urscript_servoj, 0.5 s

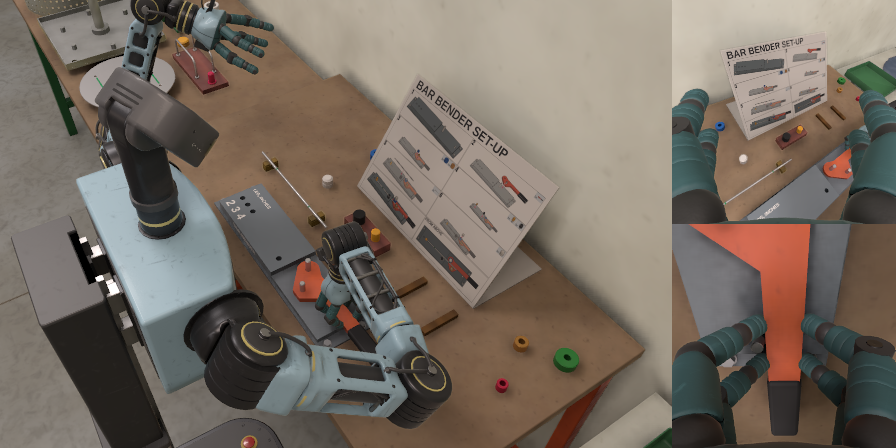R joints 59 25 -82 113 61 -95 82, 353 -26 34, 0 0 -100, 100 5 0, 22, tips 19 -19 130, 19 19 131, -19 19 131, -19 -19 131. L joints 3 56 58 122 -73 91 -93, 390 368 437, 74 -57 -36, -55 -82 16, 112, tips 19 66 131, 19 -66 131, -19 -66 131, -19 66 131. Torso joints 767. Base. Camera -56 -689 1145, 35 59 -73, 86 -51 0
servoj([1.0215, 0.4407, -1.4334, 1.9667, 1.0692, -1.6524, 1.4229]) # right
rq_move(205) # right
set_thumb([0.019, -0.019, 0.130]) # right
set_index([0.019, 0.019, 0.131]) # right
set_middle([-0.019, 0.019, 0.131]) # right
set_ring([-0.019, -0.019, 0.131]) # right
servoj([0.0557, 0.9711, 1.0087, 2.1313, -1.2729, 1.5833, -1.6166]) # left
rq_move(0) # left
set_thumb([0.019, 0.066, 0.131]) # left
set_index([0.019, -0.066, 0.131]) # left
set_middle([-0.019, -0.066, 0.131]) # left
set_ring([-0.019, 0.066, 0.131]) # left
set_torso([0.767])
set_base([0.000, 0.000, 0.0000])

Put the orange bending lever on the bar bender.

servoj([1.0311, 0.4377, -1.4210, 1.9734, 1.0857, -1.6691, 1.4267]) # right
rq_move(162) # right
set_thumb([0.019, -0.030, 0.130]) # right
set_index([0.019, 0.031, 0.130]) # right
set_middle([-0.019, 0.031, 0.131]) # right
set_ring([-0.019, -0.031, 0.131]) # right
servoj([-0.0119, 0.9059, 0.8381, 2.1207, -1.4454, 1.4414, -1.7385]) # left
rq_move(89) # left
set_thumb([0.019, 0.043, 0.131]) # left
set_index([0.019, -0.044, 0.131]) # left
set_middle([-0.019, -0.044, 0.131]) # left
set_ring([-0.019, 0.044, 0.131]) # left
set_base([0.000, 0.000, 0.0003])
